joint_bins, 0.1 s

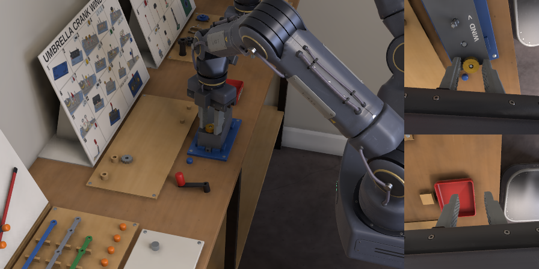R joints 19 32 6 89 -27 57 -91, 493 -353 110, 0 0 -100, -100 -3 0, 38. L joints -21 59 13 79 -35 59 -60, 498 -49 69, 0 0 -100, -93 37 0, 32. Torso joints 464. Base. Camera 147 1218 1010, 23 -77 -59, -96 -29 1

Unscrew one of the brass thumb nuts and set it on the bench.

128 128 128 128 128 128 128 87 133 130 136 128 120 131 88 75 128 128 128 128
